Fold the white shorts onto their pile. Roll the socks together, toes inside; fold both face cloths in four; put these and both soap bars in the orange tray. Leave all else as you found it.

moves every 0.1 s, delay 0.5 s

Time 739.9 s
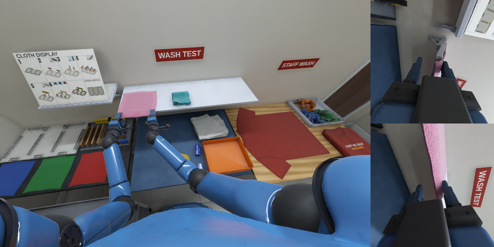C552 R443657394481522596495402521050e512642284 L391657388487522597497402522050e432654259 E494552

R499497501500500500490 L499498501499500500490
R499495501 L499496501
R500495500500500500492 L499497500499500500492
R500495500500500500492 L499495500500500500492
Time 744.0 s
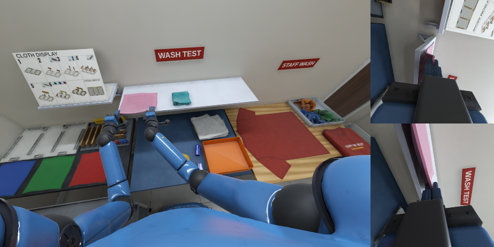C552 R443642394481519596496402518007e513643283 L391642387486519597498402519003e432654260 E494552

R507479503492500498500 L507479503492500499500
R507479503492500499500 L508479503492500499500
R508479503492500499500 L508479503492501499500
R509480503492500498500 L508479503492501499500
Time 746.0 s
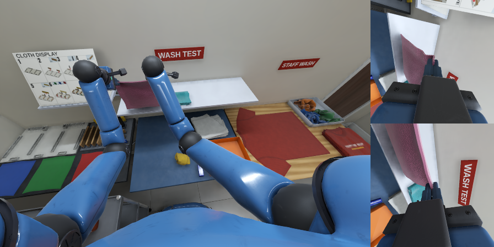C552 R460596402486568572487427567007e502613313 L407597395490568572491427568003e424624308 E494552

R500500500
hold
hold
hold
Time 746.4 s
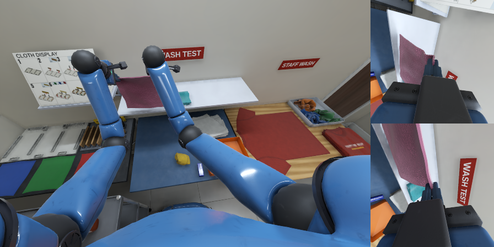C552 R461593403486571569486430570007e502608316 L409593396490571570490430570003e424618312 E494552

hold
hold
hold
hold
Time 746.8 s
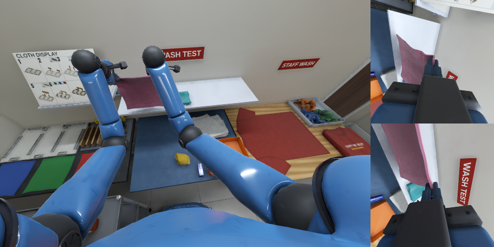C552 R461593403486571569486429569007e502608316 L409593396490571570490430570003e424618312 E494552

hold
hold
hold
hold
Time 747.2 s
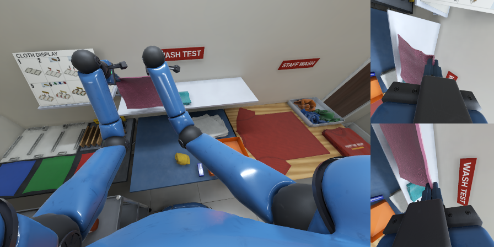C552 R461593403486571569486429569007e502608316 L409593396490571570490430570003e424618312 E494552

hold
hold
hold
R500502501 L499502501
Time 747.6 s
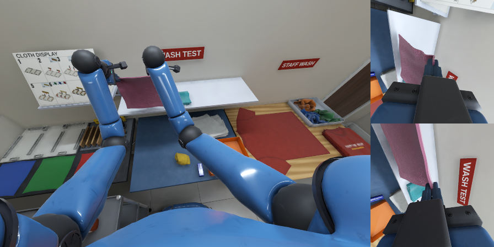C552 R461593403486571569486429569007e502608316 L409593396490571570490430570003e424618312 E494552

R500506502 L499505503
R500509504 L499508505
R500511507 L500510506501500500500
R500512509 L500511508
R499511510 L499511510
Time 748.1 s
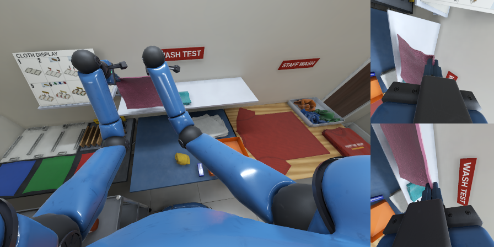C552 R461593403486571569486429569007e502608316 L409593397490571570490430570003e424618312 E494552

R499510511 L499510512
R499510512 L499510512
R499510512 L498509512
R499510512 L498510512
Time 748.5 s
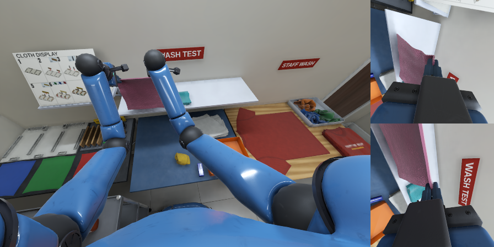C552 R461597406487571569486429570007e503609316 L408597399490571570490429570003e425619311 E494552

R499510512 L499510512
R499509512 L499510511
R499509512 L499509511
R499510511 L499510512
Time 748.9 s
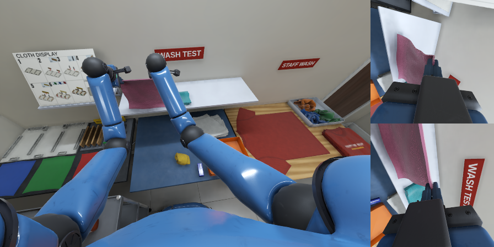C552 R460602411486571569486430570007e504609317 L408602404490571570490429570003e425620311 E494552

R499511511 L499510512
R499511511 L499510511
R499510511 L499510511
R499510511 L499511511
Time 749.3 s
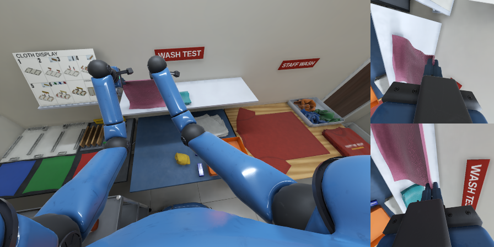C552 R460607417486571569486429570007e505607318 L407607410490571570490429570003e425620311 E494552

R500510511501500501500 L499511510
R500511511 L499511510501500500500
R499512510501500500500 L499511510
R499511510502500500500 L499511510501500500500
